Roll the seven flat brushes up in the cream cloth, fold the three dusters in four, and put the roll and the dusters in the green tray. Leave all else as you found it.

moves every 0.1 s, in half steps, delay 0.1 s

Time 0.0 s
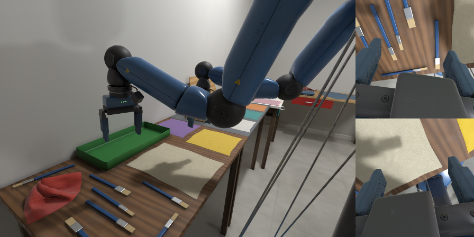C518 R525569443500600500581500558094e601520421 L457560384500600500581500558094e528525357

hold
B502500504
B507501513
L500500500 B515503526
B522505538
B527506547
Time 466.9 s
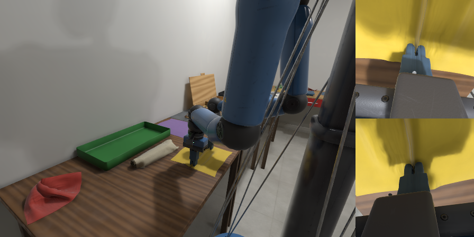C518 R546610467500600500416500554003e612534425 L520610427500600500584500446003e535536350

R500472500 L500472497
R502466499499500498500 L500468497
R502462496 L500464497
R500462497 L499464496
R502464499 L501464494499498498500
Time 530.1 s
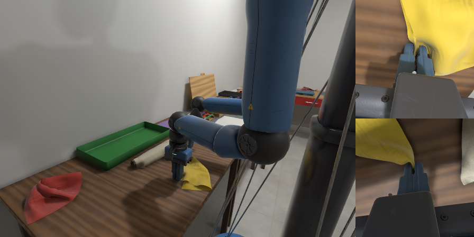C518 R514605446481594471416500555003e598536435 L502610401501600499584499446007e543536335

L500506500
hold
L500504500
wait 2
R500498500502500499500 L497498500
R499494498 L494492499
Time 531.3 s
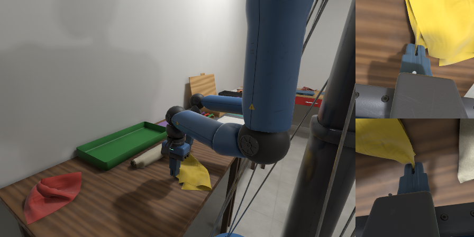C518 R513601445483595475416500555003e599536435 L499604401500600500584500446002e543536335

R495476494506500501500 L481466494502500503500
R494472489508500501500 L476464491504500505500
R492468486510500503500 L473462490503500508500
R490464483510500503500 L470460487503500508500
R488462481510500503500 L469458486505500506500
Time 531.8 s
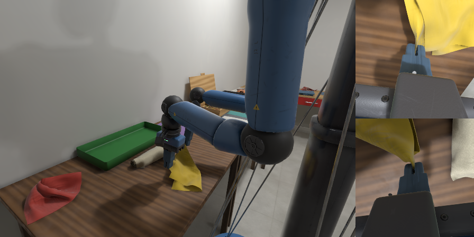C518 R511593442482597483416494554003e600536435 L491593399494600503584506446002e545535335

R487460482510500503500 L468458487505500506500
R488458481510500503500 L468456487503500508500
R486458481510500503500 L466456485503500508500
R486460481508500501500 L468456484503500508500
R483458480507502502500 L470456483503498508500
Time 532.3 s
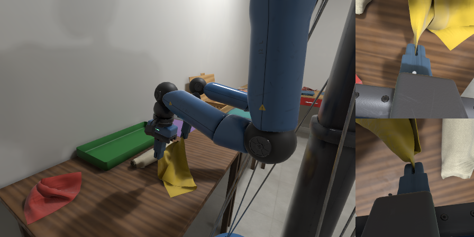C518 R508582438479598492417487554003e599536436 L483582395489599507583513446002e546535335

R480458480508502504500 L470456483504498505500
R478456481510500503500 L470456483504500505500
R476454481510500503500 L468456481503500508500
R471454482510502503500 L467454480503500508500
R471454482510502503500 L467454480505500506500
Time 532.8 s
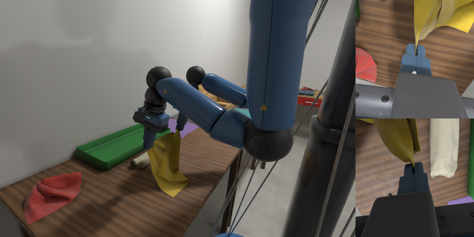C518 R501569432476597501418479553003e591536436 L474569389482598511583521448002e546536339

R472456483510502503500 L468456481505500506500
R472458483510502503500 L471458482502500506500
R472460486508500504500 L472460483502500506500
R474462489507500502500 L474464485502500506500
R476464488507502502500 L475466486504500505500
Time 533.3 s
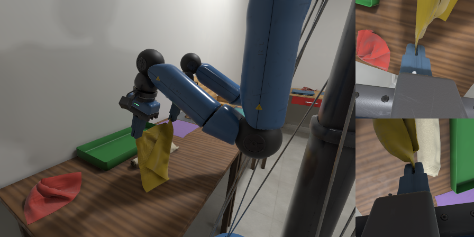C518 R494559428474596509419473552003e582536434 L466558385477596514581527448002e543536342

R477466490507502502500 L475466486504500505500
R477466490507500502500 L473466488502500506500
R477468490507500502500 L476468488502500506500
R478472491507502502500 L477470490504500505500
R482474493 L480474490502500503500
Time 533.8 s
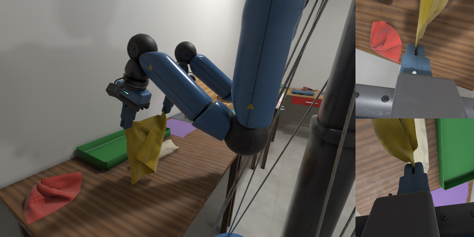C518 R488549425472595515420468551003e572534431 L459549381473595517580532449002e538537345

R488480497504502502500 L484480492502500503500
R493488498504500502500 L492488496502500503500
R496494498 L497494500
L500498500
hold
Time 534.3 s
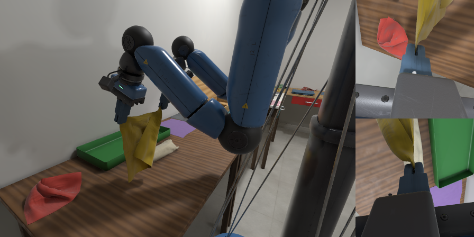C518 R485546424471594518421466551003e568532430 L456545380471594518579534449002e535537346

hold
hold
hold
hold
hold
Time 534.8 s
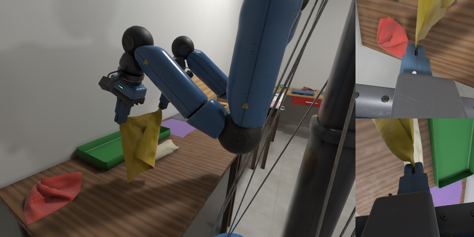C518 R485546424471594518421466551003e568532430 L456545380471594518579534449002e535537346

hold
hold
hold
hold
hold
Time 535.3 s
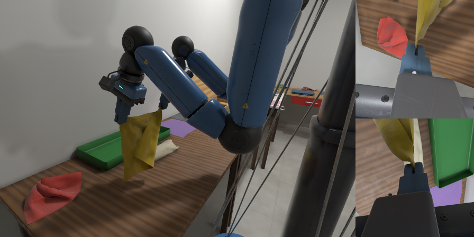C518 R485546424471594518421466551003e568532430 L457545380471594518579534449002e535537346

hold
hold
hold
hold
hold
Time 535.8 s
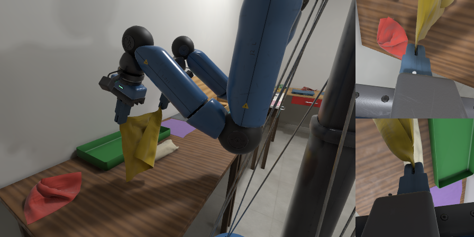C518 R485546424471594518421466551003e568532430 L457545380471594518579534449002e535537346

hold
hold
hold
hold
hold
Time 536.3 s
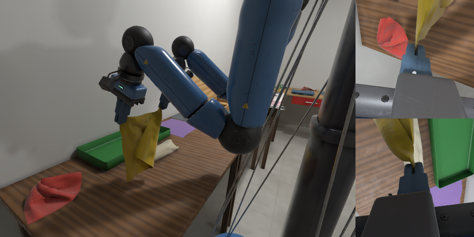C518 R485546424471594518421466551003e568532430 L457545380471594518579534449002e535537346

R500500500504492499500
R500500500506482498500
R500500500506478495500
R501498502508476494500
R501498502509472496500
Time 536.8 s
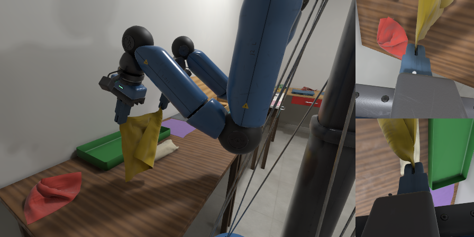C518 R485546424471594519413466536003e568532429 L457545380471594518579534449002e535537346

R500500500509470496500
R502500499510468493500
R503500500510466493500
R501500502511466494500
R501498502511466494500
